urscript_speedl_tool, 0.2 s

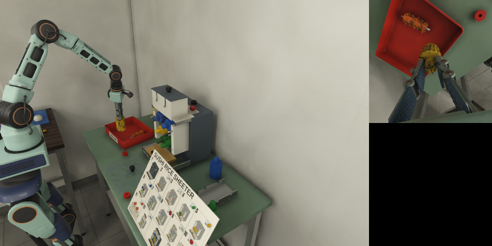R -387 642 1287, -9 97 21, -5 21 -98, 23. Base. Camera 841, 0 48 88, 100 0 0

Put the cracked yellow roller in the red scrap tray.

speedl(in_tool([-0.053, -0.104, 0.052, -0.58, 0.24, -0.21]), a=5)
rq_move(254)
set_base([0.000, 0.000, 0.00])
